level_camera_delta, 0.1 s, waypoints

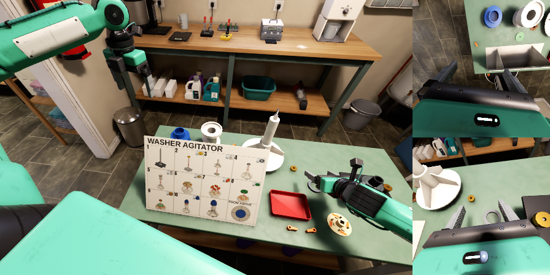R 443 605 369, 0 62 79, 100 1 -1, 80. L -228 309 502, -1 100 -1, 92 0 -40, 110. Base. Camera 700, 0 73 68, 100 0 0

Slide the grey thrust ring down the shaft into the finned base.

R508509494505502500500 L500500500500500500500 B500500500
